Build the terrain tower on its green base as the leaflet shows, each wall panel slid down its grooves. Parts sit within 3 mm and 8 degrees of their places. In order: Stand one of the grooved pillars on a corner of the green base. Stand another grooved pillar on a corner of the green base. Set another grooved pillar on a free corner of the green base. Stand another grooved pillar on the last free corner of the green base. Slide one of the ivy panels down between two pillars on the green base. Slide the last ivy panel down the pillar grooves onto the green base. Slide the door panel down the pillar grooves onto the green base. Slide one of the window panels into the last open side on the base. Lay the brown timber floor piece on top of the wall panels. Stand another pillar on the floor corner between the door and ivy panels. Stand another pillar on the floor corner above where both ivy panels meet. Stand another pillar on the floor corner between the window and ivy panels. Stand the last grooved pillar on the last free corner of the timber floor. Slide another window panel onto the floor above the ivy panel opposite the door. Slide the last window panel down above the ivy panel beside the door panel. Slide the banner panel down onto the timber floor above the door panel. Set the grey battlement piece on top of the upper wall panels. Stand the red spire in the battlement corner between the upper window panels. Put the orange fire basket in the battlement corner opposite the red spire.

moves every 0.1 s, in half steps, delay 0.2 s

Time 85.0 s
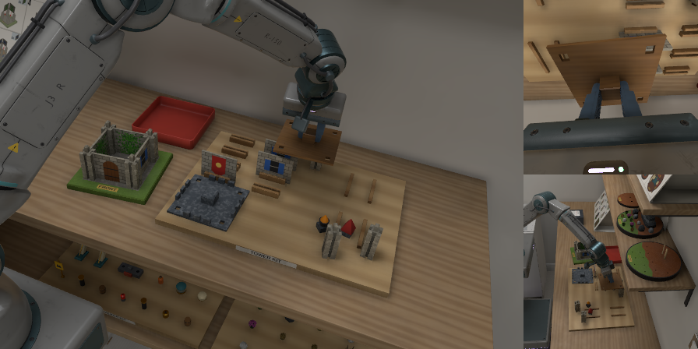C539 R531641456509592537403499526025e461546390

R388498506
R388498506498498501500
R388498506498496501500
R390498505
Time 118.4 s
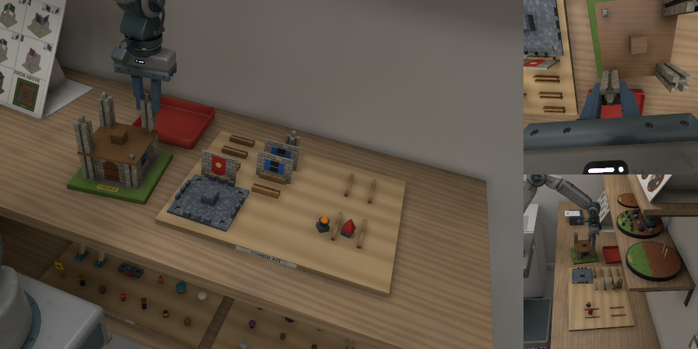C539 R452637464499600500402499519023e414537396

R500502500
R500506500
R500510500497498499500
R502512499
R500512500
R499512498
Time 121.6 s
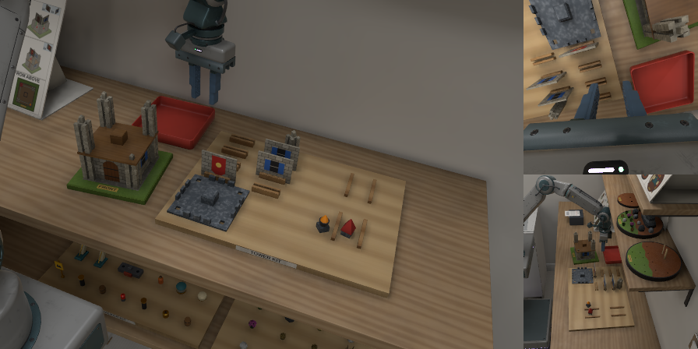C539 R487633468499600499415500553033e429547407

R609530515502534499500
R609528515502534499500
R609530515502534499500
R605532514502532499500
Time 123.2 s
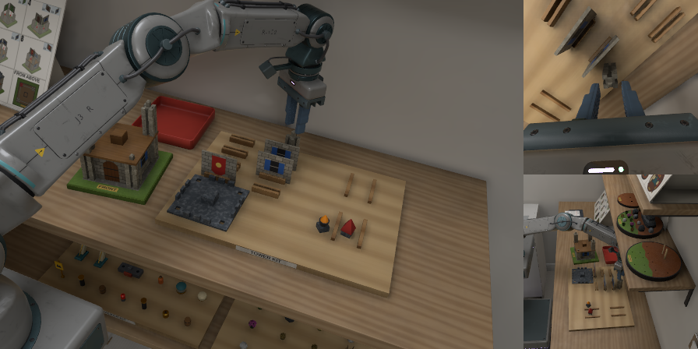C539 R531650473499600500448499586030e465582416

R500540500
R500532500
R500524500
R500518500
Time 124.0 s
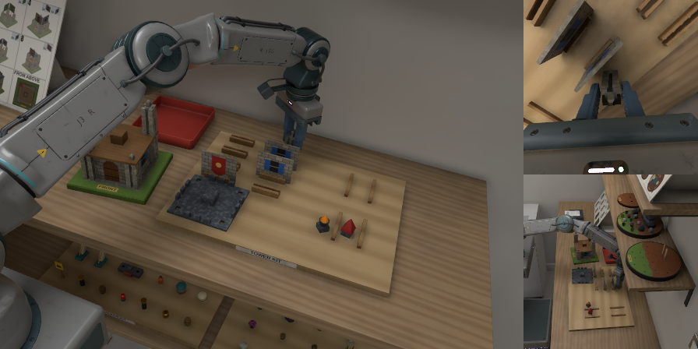C539 R531660473499600500449499586030e464586418

R500500500500500500470
hold
hold
hold
hold
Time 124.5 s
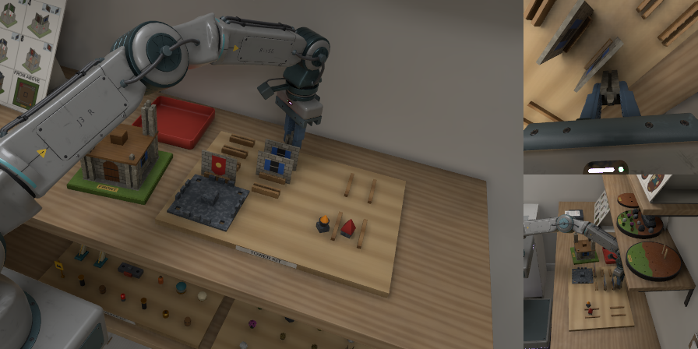C539 R531660473499600500449499586023e464586418

hold
R500496500
R500490500
R500472500
R500446500
R497424497
R495414493
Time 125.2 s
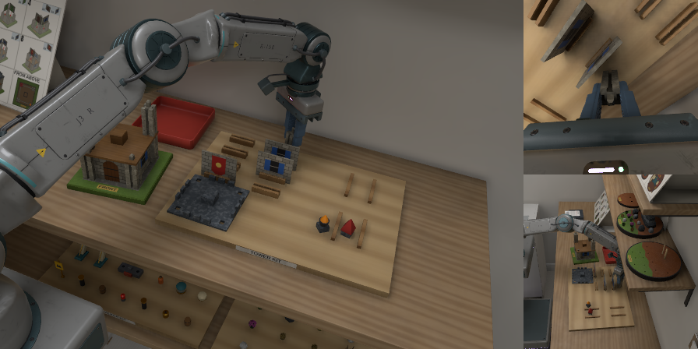C539 R531654473499600500448499586023e464584417

R484422476500494500500
R463440450500486500500
R442462428500478500500
R427480419498474501500e412394468
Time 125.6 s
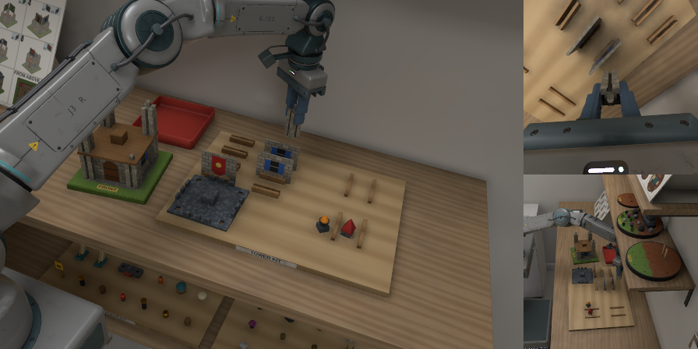C539 R528639468499600501445499583023e458570414

R419494420498472501500e416406462
R412498425498472501500e421414454
R408496431498472501500
R405496439498470501500
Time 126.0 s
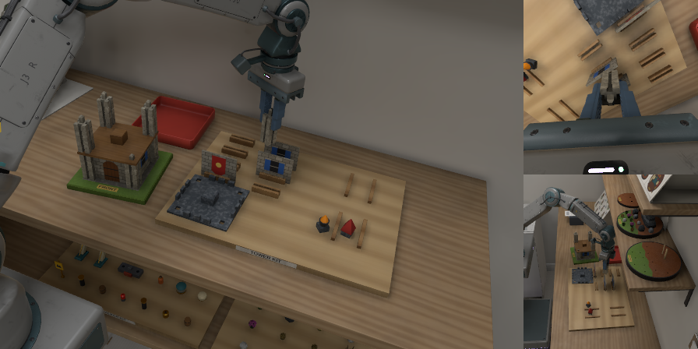C539 R511636452499600501429499571023e441549406

R398498450498470501500
R393498458498470501500
R392496467500470500500
R392496476500470500500
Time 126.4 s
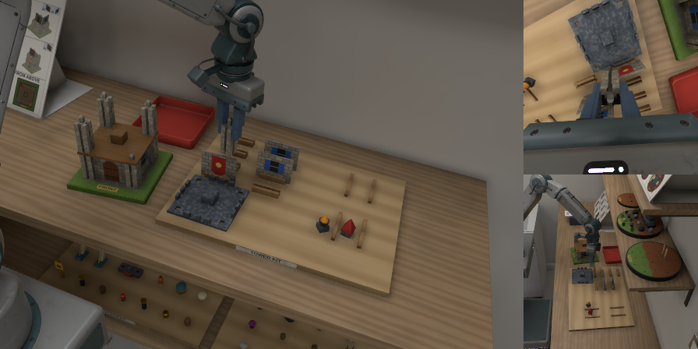C539 R490635441499600500416499554023e428536393

R389496486498470501500
R386498496498472501500
R390500505500474500500
R394502510500476500500e465488471
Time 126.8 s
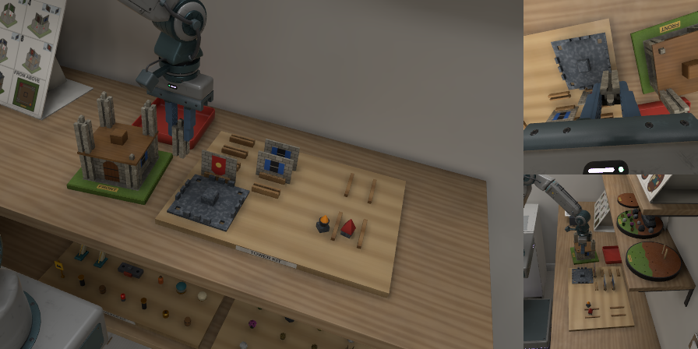C539 R466635438500600500406500535023e419528381

R414506510500480500500
R444514509498486501500
R474514506
R491508504501498502500
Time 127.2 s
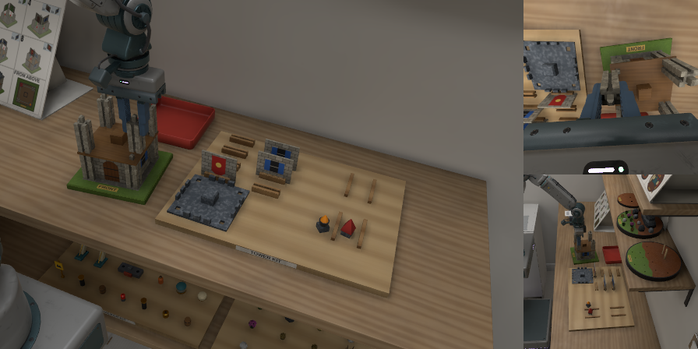C539 R449636440500600499402500521023e413526377

hold
hold
hold
R500502500
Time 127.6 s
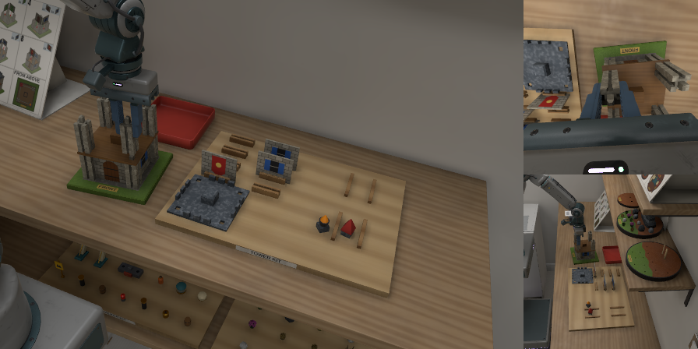C539 R447637440499600500402499520023e413526378

R502506499
R502510499
R503512501500498500500
R500512500
R500512500
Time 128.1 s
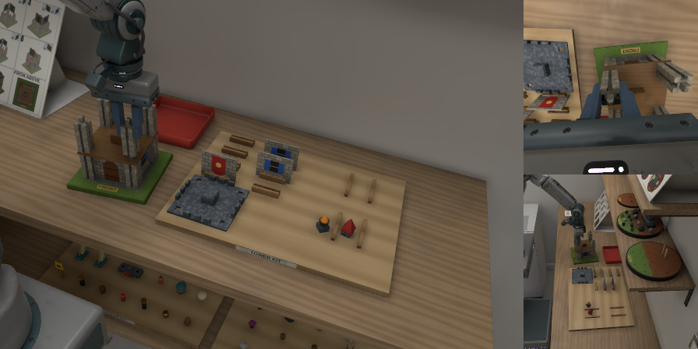C539 R448638440499600500402499520023e413527379

R500512500
R502510499
R500506500
R500504500
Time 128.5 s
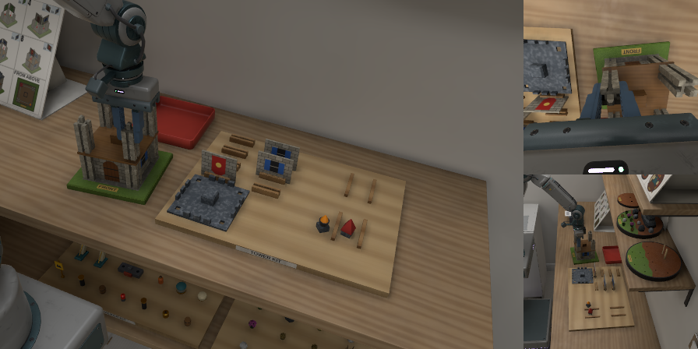C539 R448641440499600500402500519023e413528380

hold
hold
R500500500500500500510
hold
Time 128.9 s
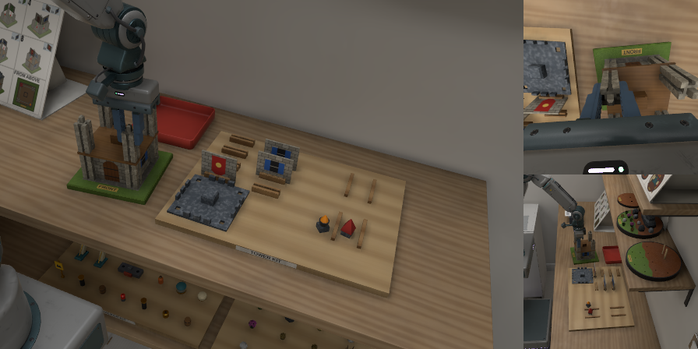C539 R448642440499600500402500519023e413528381

hold
hold
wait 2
R500486500
R502468499
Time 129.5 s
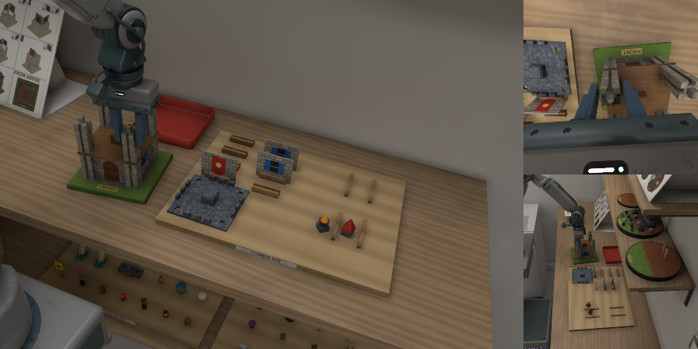C539 R448642440499600500402500519033e413528381

R502442499
R504426500500504500500
R518438502500514500500
R535464506500524500500
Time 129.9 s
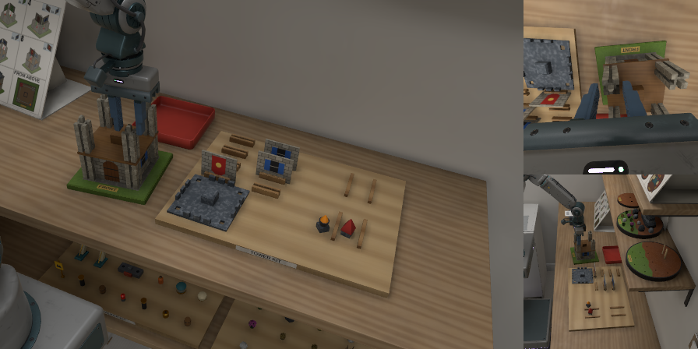C539 R448631440499600500402500520033e414525374

R549490511500532500500
R556504512500536500500
R558512509500538500500
R558516509500538500500
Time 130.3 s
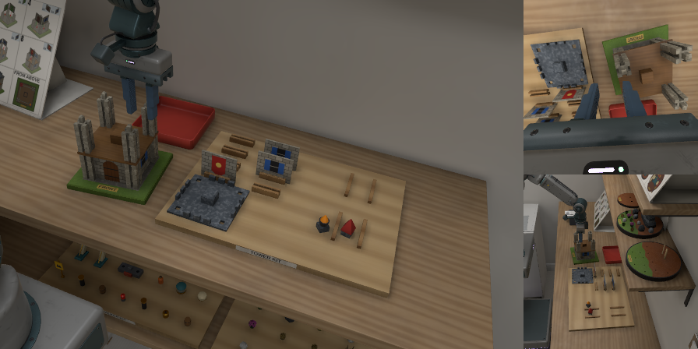C539 R457627442500600500408500540033e415526377

R558518511500540500500e507524549
R561520512500540500500
R558520511500538500500
R558520511500538500500
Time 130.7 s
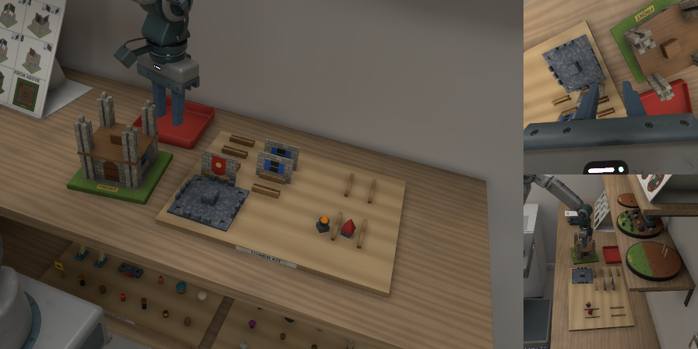C539 R469631444499600500424500564033e417531387

R558518511499538498500
R558520511499540498500
R558520511502540499500
R558520509502538499500
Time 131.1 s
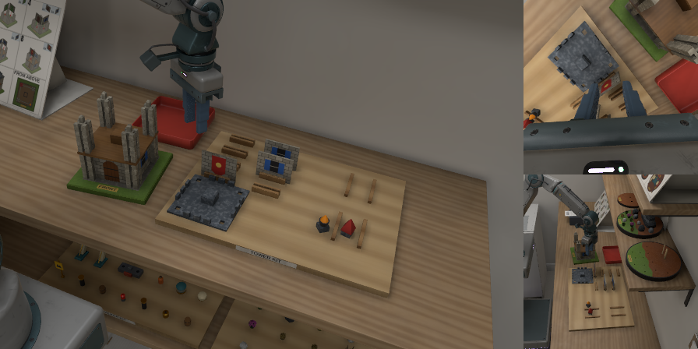C539 R483635447499600499448500585033e422537396

R558518511500538500500
R558518511500538500500
R558520511502538499500
R558520509502538499500
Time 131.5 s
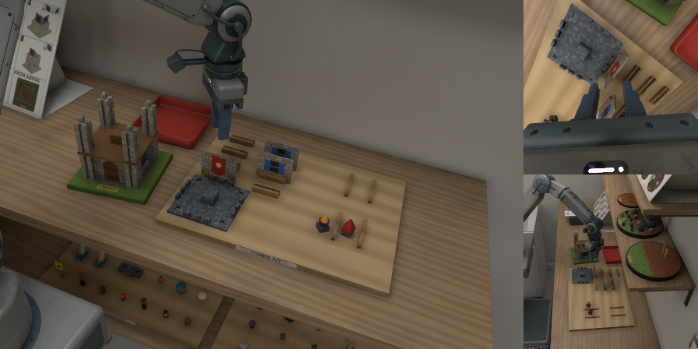C539 R494639449499600499470500595033e428544404

R558518511500540500500
R559520513500540500500
R558520511500538500500e532546532
R558522509502538499500
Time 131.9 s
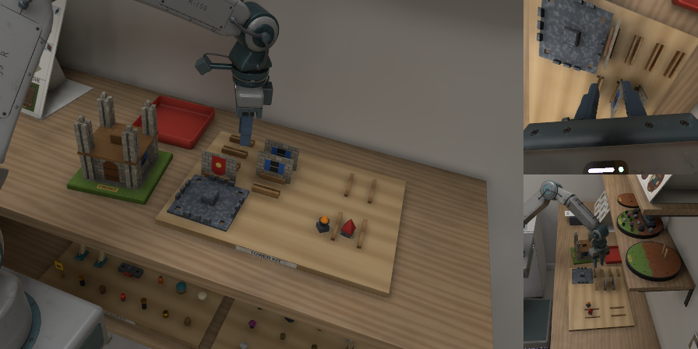C539 R506643451499600500499500600033e435552411

R554524511501536497500
R551526510500534500500
R538524509500526500500
R526522505500516500500
